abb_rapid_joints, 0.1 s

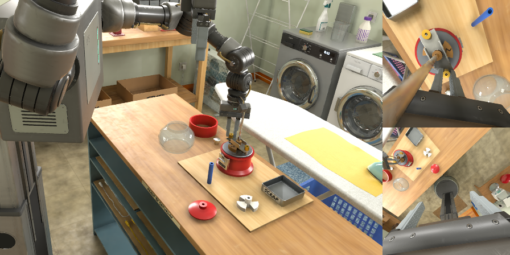R joints 161 9 -124 114 -40 56 -161, 380 -78 579, 0 0 -100, 0 -100 0, 110. L joints 87 33 -117 74 -58 11 35, 585 310 132, -2 -12 -99, -99 15 0, 16. Torso joints 869. Base. Camera 283 -896 828, 11 87 -49, 99 -7 8
T_ROB_R: MoveAbsJ [160.6,9.0,-123.8,113.5,-39.8,56.1,-160.6], vmax, fine, tool0;
T_ROB_R: g_MoveTo 110.0;
T_ROB_L: MoveAbsJ [87.1,32.9,-117.1,73.8,-57.7,11.0,35.0], vmax, fine, tool0;
T_ROB_L: g_MoveTo 16.2;
Set_torso [868.5];
Set_base [0.0,0.0,0.0];

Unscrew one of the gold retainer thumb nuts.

T_ROB_R: MoveAbsJ [160.6,8.9,-123.8,113.4,-39.8,56.1,-160.6], vmax, fine, tool0;
T_ROB_L: MoveAbsJ [84.5,35.6,-111.0,77.0,-59.4,4.5,60.2], vmax, fine, tool0;
T_ROB_L: g_MoveTo 12.7;
